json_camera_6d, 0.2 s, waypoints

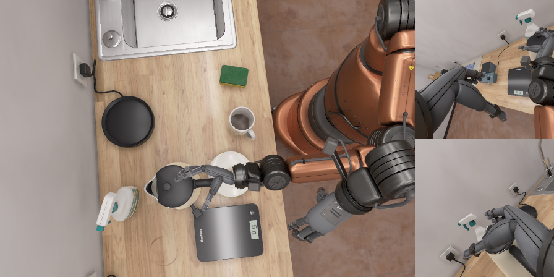R -41 138 792, -73 69 -4, -68 -71 16, 81, tips 13 -10 103, 18 89 104, 3 90 105, -11 90 102. L 204 146 642, -1 14 99, 63 -77 11, 81, tips 13 10 103, 18 -89 104, 3 -89 105, -11 -90 102. Camera 1086, 1 -14 -99
{"right": {"position": [-0.041, 0.138, 0.792], "rotation": [-0.086, -0.142, -0.986, -0.683, -0.712, 0.162], "gripper": 0.081, "thumb": [0.013, -0.010, 0.103], "index": [0.018, 0.089, 0.104], "middle": [0.003, 0.090, 0.105], "ring": [-0.011, 0.090, 0.102]}, "left": {"position": [0.204, 0.146, 0.642], "rotation": [-0.776, -0.625, 0.082, 0.630, -0.768, 0.110], "gripper": 0.081, "thumb": [0.013, 0.010, 0.103], "index": [0.018, -0.089, 0.104], "middle": [0.003, -0.089, 0.105], "ring": [-0.011, -0.090, 0.102]}}

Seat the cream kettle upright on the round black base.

{"right": {"position": [0.001, 0.119, 0.808], "rotation": [-0.036, -0.145, -0.989, -0.564, -0.814, 0.140], "gripper": 0.081, "thumb": [0.013, -0.010, 0.103], "index": [0.018, 0.089, 0.104], "middle": [0.003, 0.090, 0.105], "ring": [-0.011, 0.090, 0.102]}, "left": {"position": [0.204, 0.146, 0.642], "rotation": [-0.776, -0.625, 0.081, 0.630, -0.768, 0.111], "gripper": 0.081, "thumb": [0.013, 0.010, 0.103], "index": [0.018, -0.089, 0.104], "middle": [0.003, -0.089, 0.105], "ring": [-0.011, -0.090, 0.102]}}
